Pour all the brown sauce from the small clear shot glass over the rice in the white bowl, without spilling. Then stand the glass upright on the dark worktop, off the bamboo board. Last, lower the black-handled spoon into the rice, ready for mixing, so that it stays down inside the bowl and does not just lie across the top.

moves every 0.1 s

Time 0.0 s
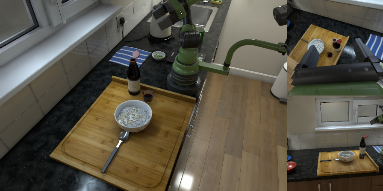C543 R513595463415550485482500598094

hold
R500500497
R500500492500499501500
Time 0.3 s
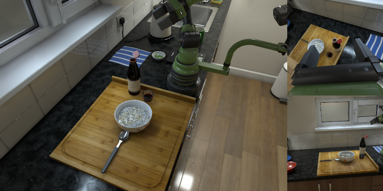C543 R513595463415550485482500598094

R501501483501498500500
R502502474502497500500
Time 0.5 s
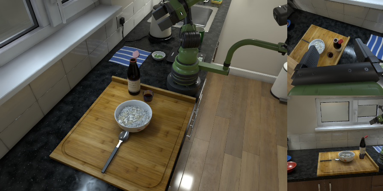C543 R513595461414549484482500598094

R502505467501497499500
R502509463501497498500
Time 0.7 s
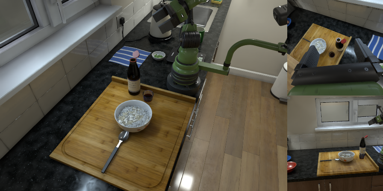C543 R513595455415550483480498598094

R502514463500497496500
R501518464500498494500
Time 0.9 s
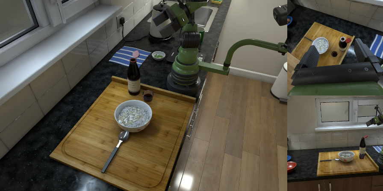C543 R513597449416551482478498598094

R501522466499498493500
R500525468499499491500
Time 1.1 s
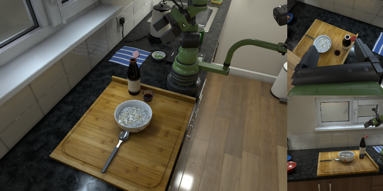C543 R513600443418554482478499597094

R500528471499501490500
R500530473498502489500
